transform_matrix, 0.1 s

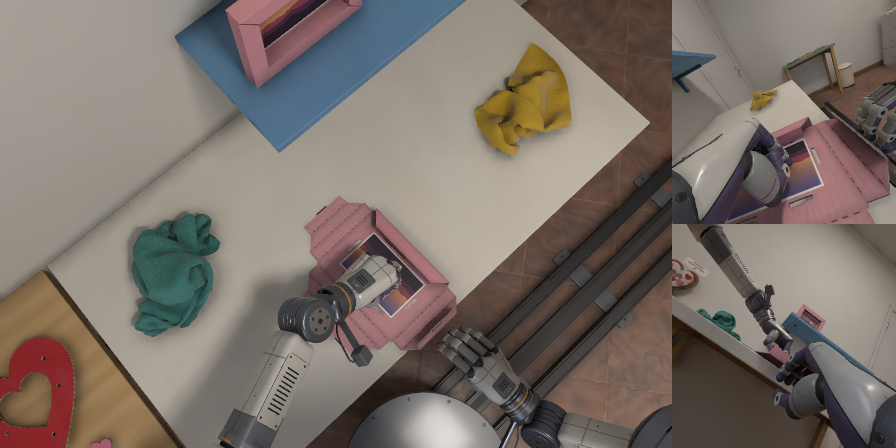R 268 -196 758, 86 8 -50, 50 5 87, 12, tips 16 35 123, 21 60 124, 4 64 125, -12 65 122, -27 66 110. L 421 -199 795, -22 -34 -91, -9 94 -33, 0, tips 21 -44 80, 17 -48 125, 6 -44 74, -10 -40 66, -23 -39 60. Base. Camera 390 -26 1816, 18 -16 -97, -67 -75 0
right matrix: -0.094 0.498 0.862 0.268 0.996 0.048 0.081 -0.196 -0.001 0.866 -0.500 0.758; gripper: 0.012; thumb: 0.016 0.035 0.123; index: 0.021 0.060 0.124; middle: 0.004 0.064 0.125; ring: -0.012 0.065 0.122; little: -0.027 0.066 0.110
left matrix: -0.971 -0.086 -0.224 0.421 -0.005 0.940 -0.341 -0.199 0.240 -0.330 -0.913 0.795; gripper: 0.000; thumb: 0.021 -0.044 0.080; index: 0.017 -0.048 0.125; middle: 0.006 -0.044 0.074; ring: -0.010 -0.040 0.066; little: -0.023 -0.039 0.060
base: 0.000 0.000 0.000

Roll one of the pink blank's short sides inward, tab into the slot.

right matrix: -0.094 0.498 0.862 0.271 0.996 0.048 0.081 -0.197 -0.002 0.866 -0.500 0.762; gripper: 0.010; thumb: 0.015 0.035 0.123; index: 0.021 0.061 0.125; middle: 0.004 0.063 0.125; little: -0.027 0.067 0.110
left matrix: -0.971 -0.087 -0.224 0.420 -0.006 0.940 -0.340 -0.198 0.240 -0.329 -0.913 0.783; little: -0.022 -0.039 0.061
